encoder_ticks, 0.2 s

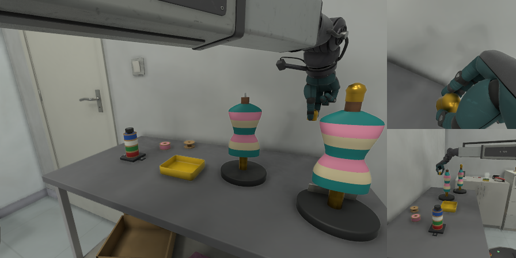R joints 31 89 186 11 -53 -20, 733 -359 987, 0 -1 -100, 96 -26 0, 18, tips 15 27 122, 23 59 122, 6 60 123, -8 28 64, -17 30 56. Torso joints 699. Base. Camera 97 -268 1094, 87 43 -25, 43 -90 -4
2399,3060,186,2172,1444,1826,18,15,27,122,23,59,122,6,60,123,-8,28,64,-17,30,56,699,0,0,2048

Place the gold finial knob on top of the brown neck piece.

2402,3083,182,2213,1401,1761,3,17,48,115,22,51,120,6,50,118,-8,29,64,-16,31,58,699,0,0,2048
